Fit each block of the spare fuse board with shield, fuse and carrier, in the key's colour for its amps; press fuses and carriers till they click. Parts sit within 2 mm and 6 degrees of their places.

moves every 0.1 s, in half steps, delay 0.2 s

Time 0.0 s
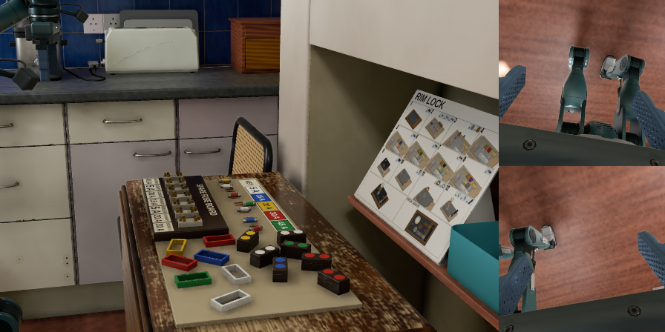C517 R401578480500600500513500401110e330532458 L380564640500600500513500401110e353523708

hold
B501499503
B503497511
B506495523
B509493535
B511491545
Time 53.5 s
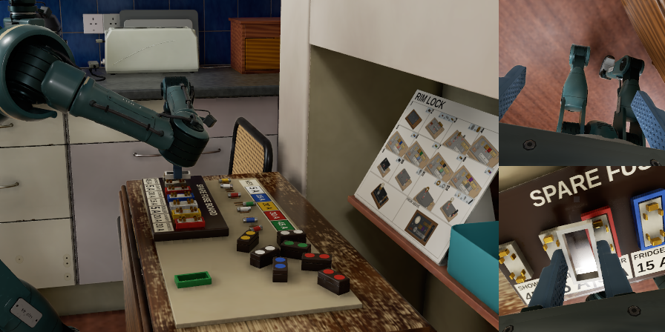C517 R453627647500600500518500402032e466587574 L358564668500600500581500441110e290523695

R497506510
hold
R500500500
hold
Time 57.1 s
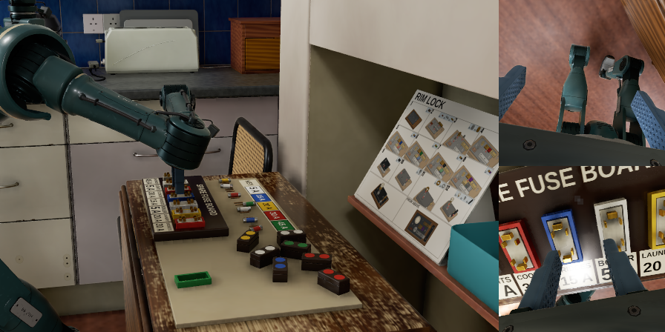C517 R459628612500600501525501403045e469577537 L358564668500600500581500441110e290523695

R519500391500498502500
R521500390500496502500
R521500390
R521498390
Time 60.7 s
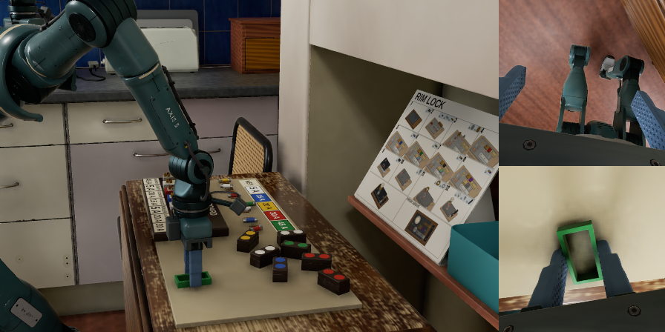C517 R474641522500600501531501405032e444520501 L358564668500600500581500441110e290523695

R498488500
R498472504
R495450522
R493438545
R487444573500502500500
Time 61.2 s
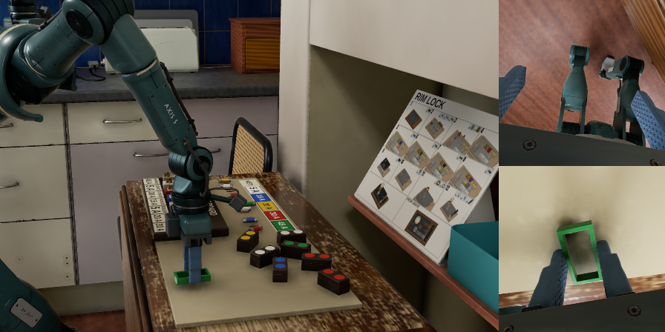C517 R474637523500600501531501405032e441516501 L358564668500600500581500441110e290523695

R483462593e507490511
R480482602e527512513
R482494607500502500500e541530515
R482500607
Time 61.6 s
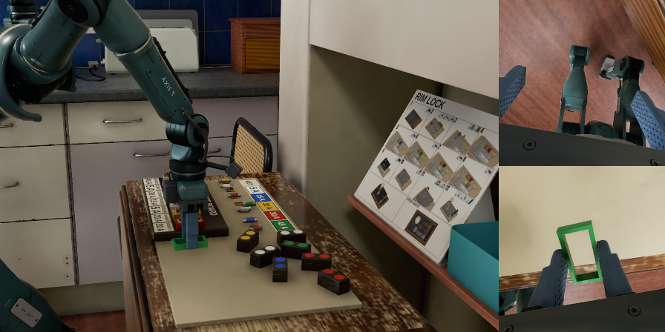C517 R471626540500600500530500405032e441513503 L358564668500600500581500441110e290523695

R481502609
R479502608500502500500
R480502606
R482500607502502500500
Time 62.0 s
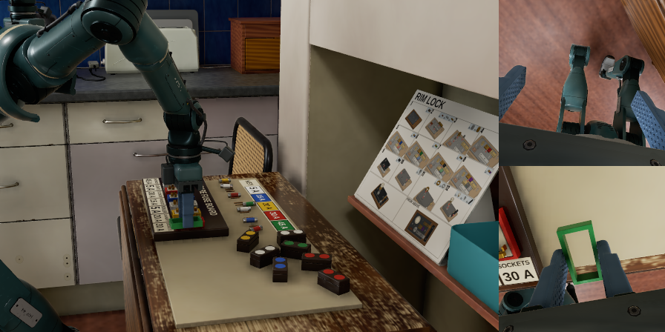C517 R467626562500600500529500404032e453525507 L358564668500600500581500441110e290523695

R481500609502502500500
R482502607500502500500
R480502606500502500500e536656573
R480500606500502500500
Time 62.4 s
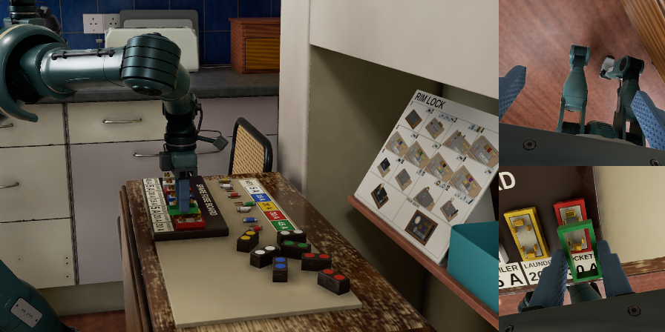C517 R463626585500600500528500404032e464554515 L358564668500600500581500441110e290523695

R479500608500502500500
R480502606
R479502608
R479500608502502500500
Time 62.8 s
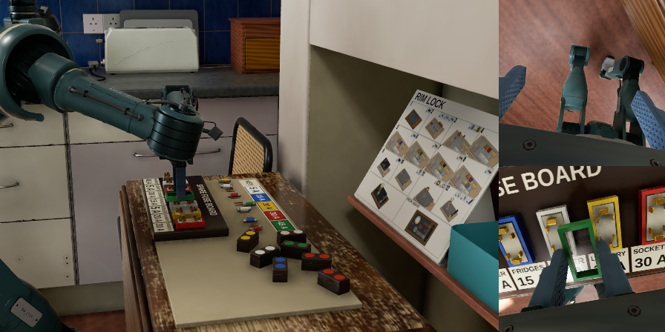C517 R459626608500600500526500403032e468579537 L358564668500600500581500441110e290523695

R479500608e499524613
R480500606500502500500e499504609
R482500607500502498500e489502608
R480500606e478504604
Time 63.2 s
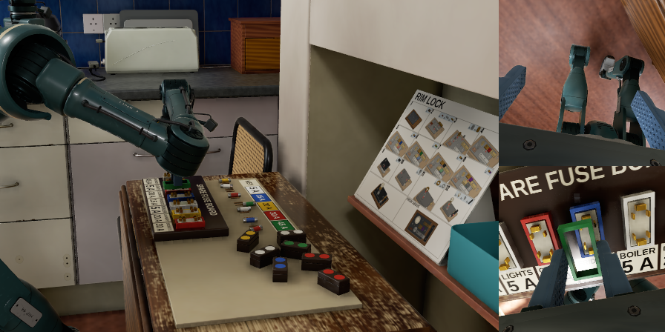C517 R455626631499600500525500403032e468586562 L358564668500600500581500441110e290523695

R480502604502502500500
R483508597
R486512585
R489512557
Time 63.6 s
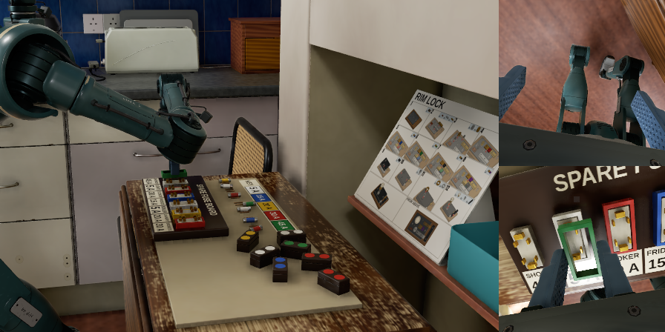C517 R451626654500600500523500403032e463586583 L358564668500600500581500441110e290523695

R494510532
R499506512
hold
hold
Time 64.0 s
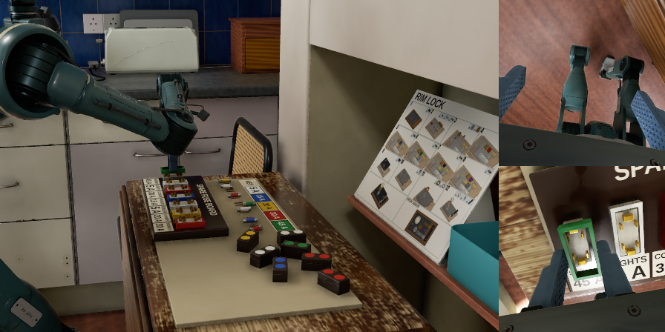C517 R449628665500600500523500403032e459586591 L358564668500600500581500441110e290523695

R502506500500502500500
R502512500
R500512500
R500510500
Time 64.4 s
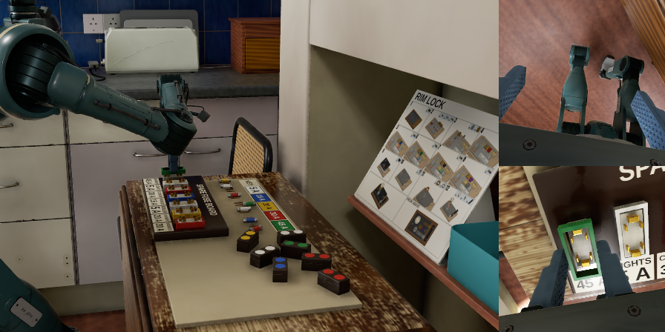C517 R449629665500600500522500402032e459586591 L358564668500600500581500441110e290523695

R500510500
R500510500
hold
R500502500
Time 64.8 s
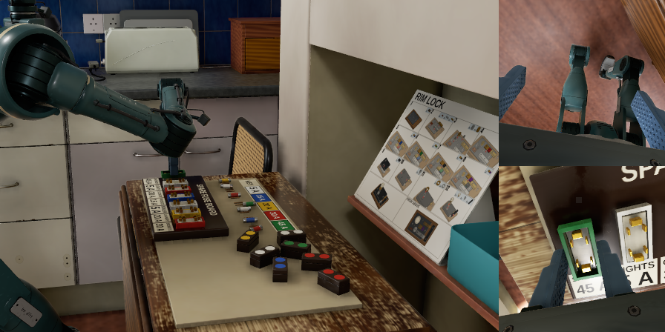C517 R449632665500600500522500402032e458587591 L358564668500600500581500441110e290523695

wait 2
R500504500
R500510500
R500510500
R500506500500500500510
